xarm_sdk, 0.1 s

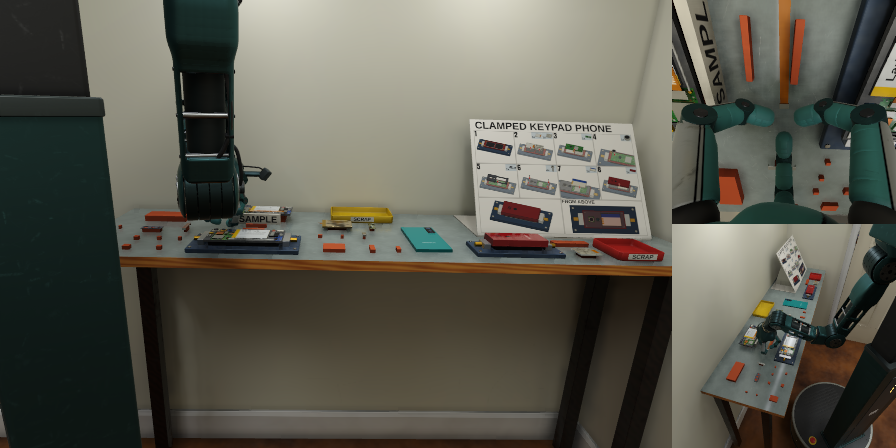R 272 346 16, 0 0 -100, -92 -40 0, 23, tips 0 -20 136, 18 10 136, -17 10 137. Base. Camera -163 -530 296, 64 72 -28, 75 -66 3
arm.set_servo_cartesian([272.2, 345.6, 15.9, -180.0, 0.1, -66.2])
arm.set_gripper_position(135)
arm.move_thumb(0.0, -20.0, 136.4)
arm.move_index(17.5, 10.1, 136.4)
arm.move_middle(-17.2, 9.9, 136.5)
base.move(0.0, 0.0, 0.0)

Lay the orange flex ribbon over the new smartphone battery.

arm.set_servo_cartesian([272.1, 344.7, 6.9, -180.0, -0.3, -66.2])
arm.set_gripper_position(136)
arm.move_thumb(0.0, -19.6, 136.6)
arm.move_index(17.2, 9.8, 136.4)
arm.move_middle(-17.4, 9.9, 136.5)
base.move(0.1, 0.0, 0.0)
